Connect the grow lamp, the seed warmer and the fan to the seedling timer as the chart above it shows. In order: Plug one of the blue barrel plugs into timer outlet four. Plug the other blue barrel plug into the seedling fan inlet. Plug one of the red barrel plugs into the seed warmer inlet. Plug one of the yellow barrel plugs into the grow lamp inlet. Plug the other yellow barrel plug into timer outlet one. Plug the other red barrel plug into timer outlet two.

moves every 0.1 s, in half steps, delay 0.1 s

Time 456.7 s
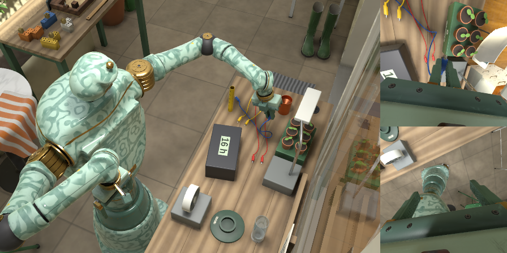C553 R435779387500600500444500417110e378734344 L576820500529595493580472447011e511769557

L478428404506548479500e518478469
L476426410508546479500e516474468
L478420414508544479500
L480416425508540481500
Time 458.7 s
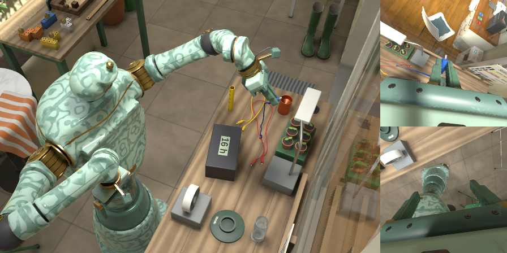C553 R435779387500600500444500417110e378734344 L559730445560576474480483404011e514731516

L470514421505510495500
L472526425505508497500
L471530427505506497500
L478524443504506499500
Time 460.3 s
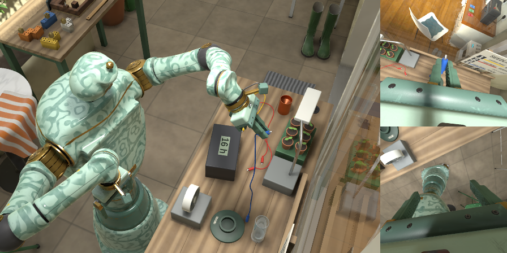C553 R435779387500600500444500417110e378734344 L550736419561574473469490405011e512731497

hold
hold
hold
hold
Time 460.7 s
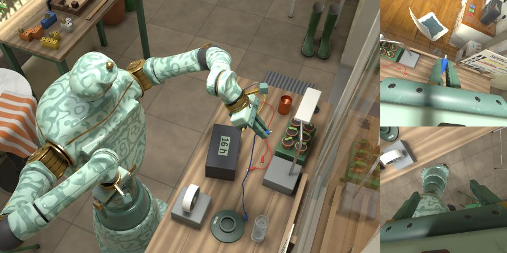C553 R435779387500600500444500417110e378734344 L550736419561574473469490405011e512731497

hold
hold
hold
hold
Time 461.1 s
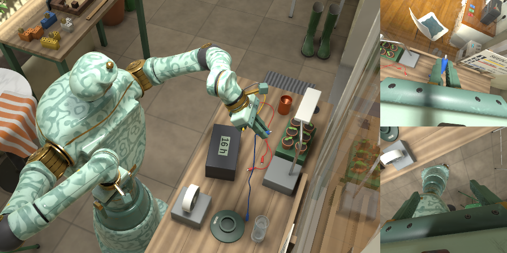C553 R435779387500600500444500417110e378734344 L550736419561574473469490405011e512731497

hold
hold
hold
hold
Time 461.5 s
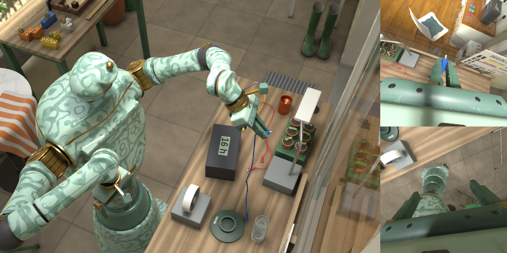C553 R435779387500600500444500417110e378734344 L550736419561574473469490405011e512731497

hold
hold
hold
hold
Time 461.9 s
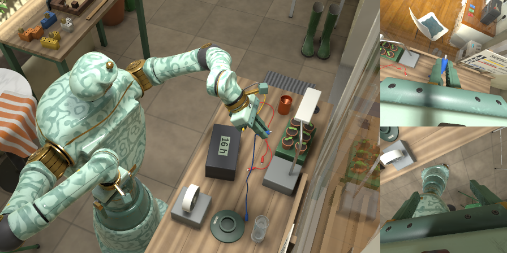C553 R435779387500600500444500417110e378734344 L550736419561574473469490405011e512731497

hold
L494500519502500502500
L489502539503500505500
L482502552502500509500
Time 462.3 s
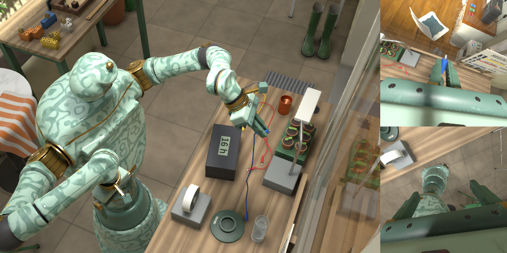C553 R435780387500600500444500417110e378734344 L549736422561575473469491405011e512731498

L475504556504500511500
L467508557506500513500
L457512555507498516500
L440518556508496520500
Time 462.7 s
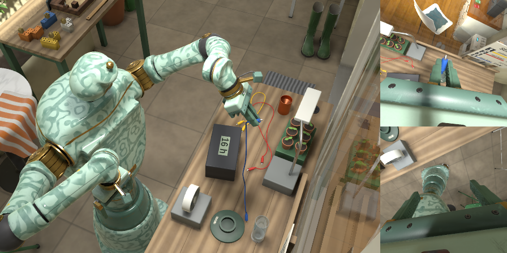C553 R435779387500600500444500417110e378734344 L543738433555580475470491405011e513729509

L422524558509494526500
L412534555509494528500
L414544547509494528500
L420564538511494529500
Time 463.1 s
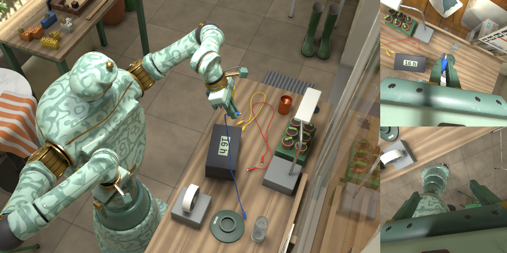C553 R435779387500600500444500417110e378734344 L525745446540590482476492403011e509724521

L427584529511494529500
L439602519509494526500
L449610513510494524500e524540503
L453612509508496522500e529550497
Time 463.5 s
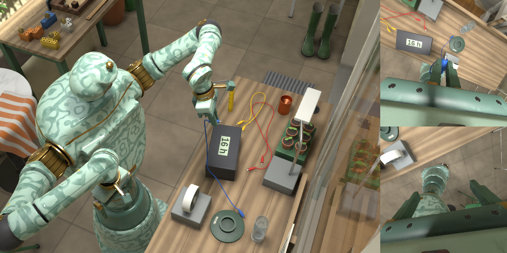C553 R435779387500600500444500417110e378734344 L513763450525596489480494402011e511727525

L454612507508496522500
L453612509508496522500
L453612511508496520500
L455610512506496520500
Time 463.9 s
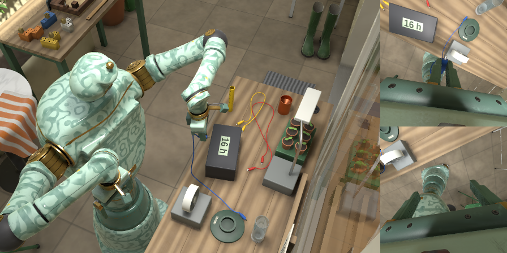C553 R435779387500600500444500417110e378735344 L504787451510599496484498401011e516737523

L457610514506498522500
L456608518508498522500e522570494
L455610522510498520500e520574492
L455610522508498520500
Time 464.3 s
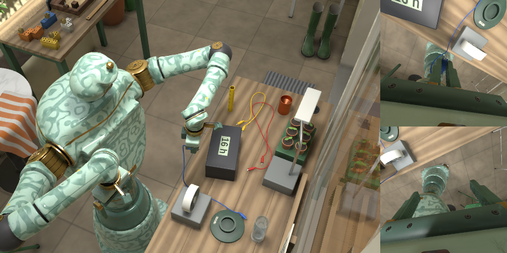C553 R435780387500600500444500417110e378735344 L494811455495600503487502401011e521750521

L457608524508498520500
L468606529505498515500
L482608531502500511500
L500600533500502502500
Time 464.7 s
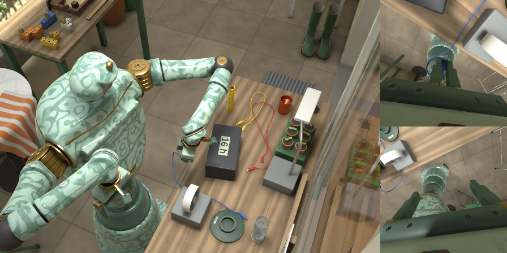C553 R435780387500600500444500417110e378734344 L487835460482598508488506401011e523766521

L516594536495504493500
L532584537490506486500
L542580537489508482500
L545572533491508482500
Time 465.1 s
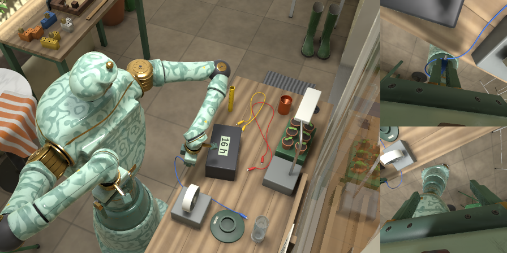C553 R435779387500600500444500417110e378734344 L491855467488599505484503401011e522779528

L542562526493506484500
L534548515494504491500
L526532505497502495500
L515516499
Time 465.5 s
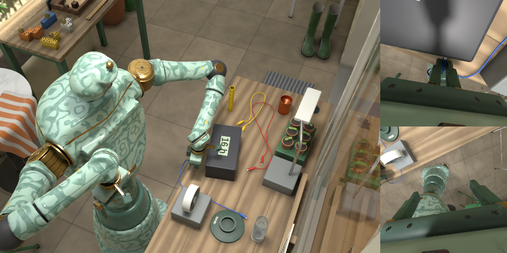C553 R435779387500600500444500417110e378734344 L499868472496600501480500402011e519785536

hold
hold
L500498502
L502498502
L505498505
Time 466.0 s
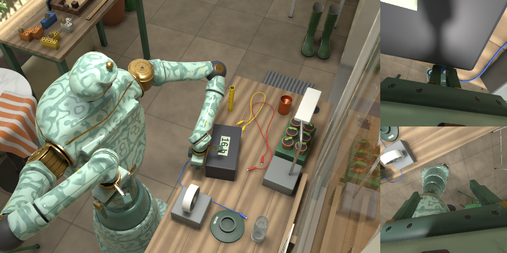C553 R435779387500600500444500417110e378734344 L500869472497600501480500402011e518786536

L509498508500500498500
L511498508
L509498508
L507498503
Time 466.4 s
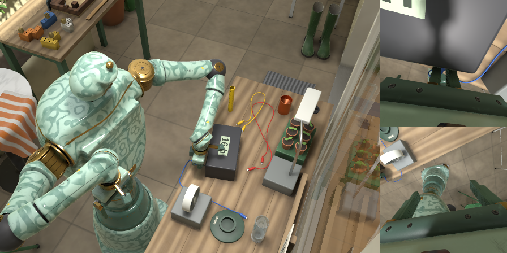C553 R435779387500600500444500417110e378734344 L502869473498600501480500402011e518786537

L506498501
L508500500
L511500498
L517500497498498498500
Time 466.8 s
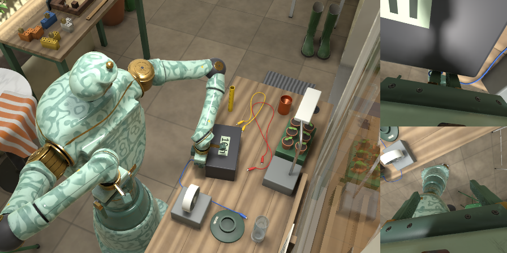C553 R435779387500600500444500417110e378734344 L504869473498600501480500402011e518785538

L519500497
L523500496
L525500497500500498500
hold
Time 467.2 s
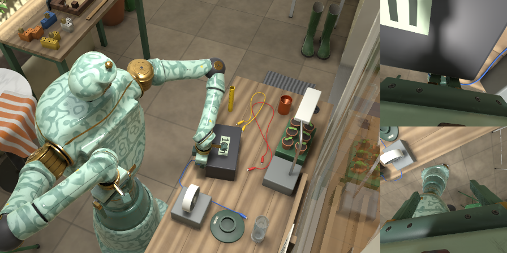C553 R435779387501600500444500417110e378734344 L505869473497600500481500402011e518785538

hold
L508500500
L502500500
L502500502
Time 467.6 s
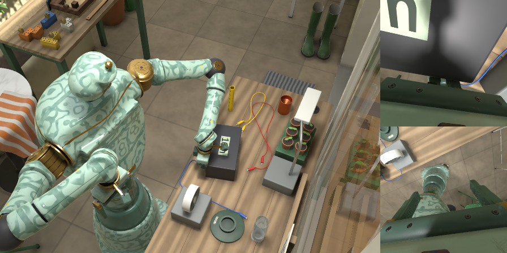C553 R435779387500600500444500417110e378734344 L506869473497600500481500402011e518785538

hold
hold
hold
L500500502
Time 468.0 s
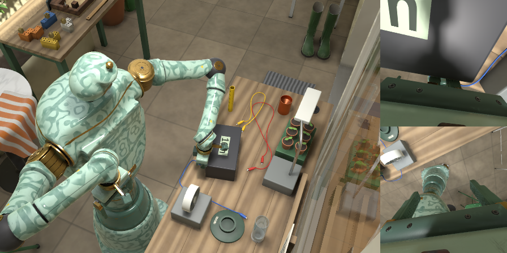C553 R435779387500600500444500417110e378734344 L506869473498600500480500402011e518785538

L498500502500498498500
hold
hold
L500500502500500500513
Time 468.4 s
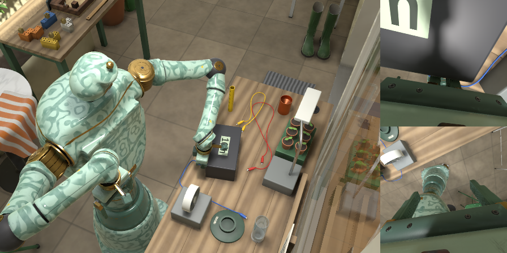C553 R435780387500600500444500417110e378734344 L506869473499600500481500402011e518785538

L500498502
L498486502
L496472499500500500492
L494462497
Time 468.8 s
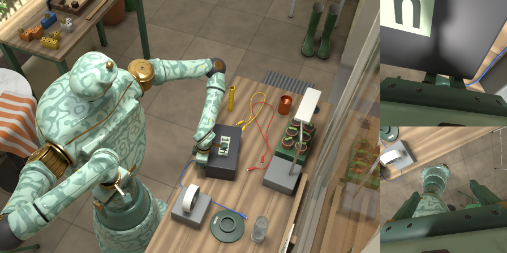C553 R435779387500600500444500417110e378734344 L505867473499600500481500402024e518785539

L492454490500500498500
L482442468499500494500
L474436444498502489500
L493442421497510485500
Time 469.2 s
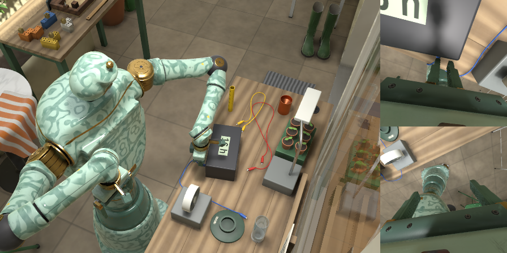C553 R435779387500600500444500417110e378734344 L502854466504600499481500402016e520779533

L520454406495518483500
L555476405493526482500
L584496412493532482500
L597506419493532484500
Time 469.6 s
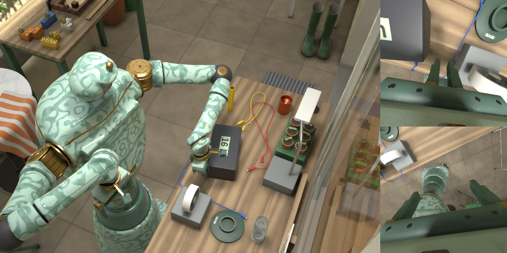C553 R435780387500600500444500417110e378734344 L510848449514599494466499406016e523777521

L599510419493532484500
L597518417491528484500
L593528418489522484500
L592540422489516484500
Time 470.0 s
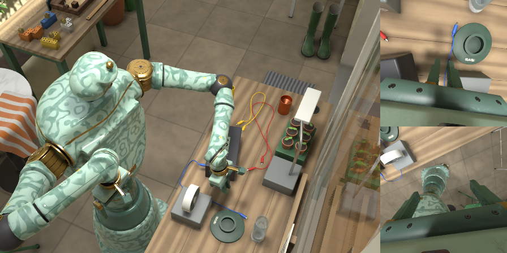C553 R435779387500600500444500417110e378734344 L530851431522596486447500415016e523781511

L589546427489510484500
L580546434490508486500
L565542445492506488500
L543540465494504491500
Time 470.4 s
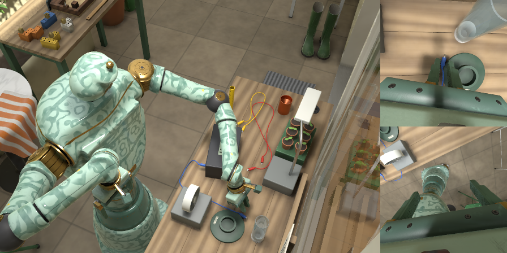C553 R435779387500600500444500417110e378734344 L548861416530593478441500419016e519789498

L521534486
L509522498
L504508501498500498500
L500502502
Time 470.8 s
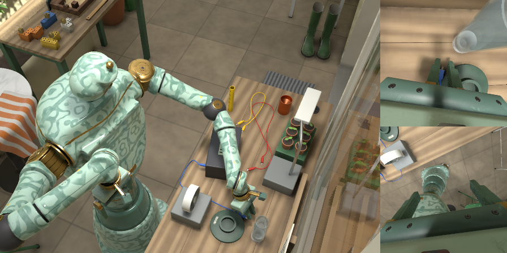C553 R435779387500600500444500417110e378734344 L553866412532592476440500420016e516794492

hold
L500502502
L495514503
L493528505
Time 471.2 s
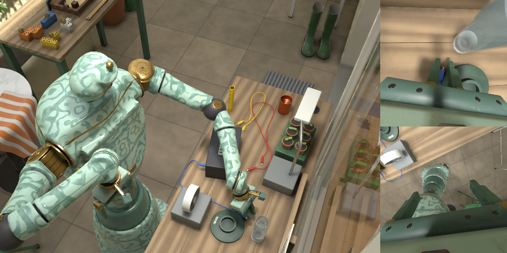C553 R435779387500600500444500417110e378734344 L553867412533591475440500420016e516794492

L493534503
L496532501
L497528504e497508495
L500520502
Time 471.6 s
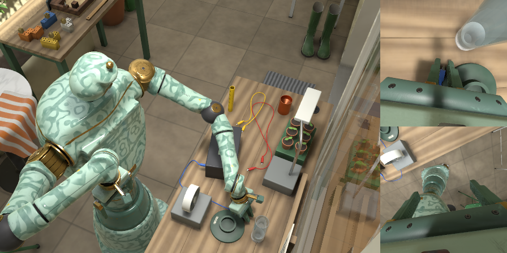C553 R435780387500600500444500417110e378735344 L551875413533591476440500420016e514798491

L500510500
hold
hold
L498500500500500500484
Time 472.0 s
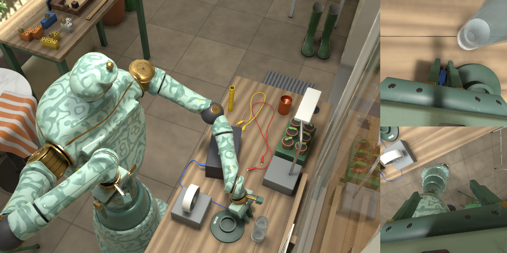C553 R435779387500600500444500417110e378735344 L551876413533591476440500420016e514799490

hold
hold
hold
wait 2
L501500504
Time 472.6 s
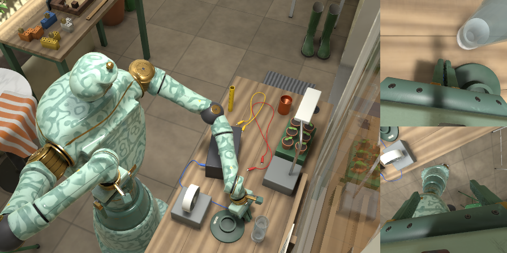C553 R435779387500600500444500417110e378735344 L551876413533591475440500420004e514799490

L501498518
L499498536
L501498549
L500498553
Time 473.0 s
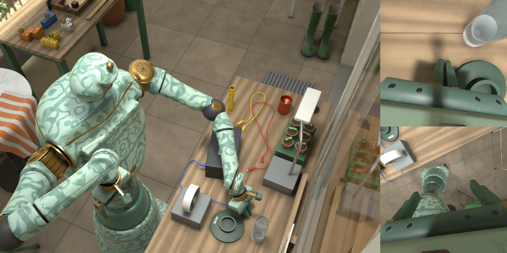C553 R435780387500600500444500417110e378735344 L551876418533591475440500420004e516798495

L499500549
L499502538500500500523
L500502522
hold
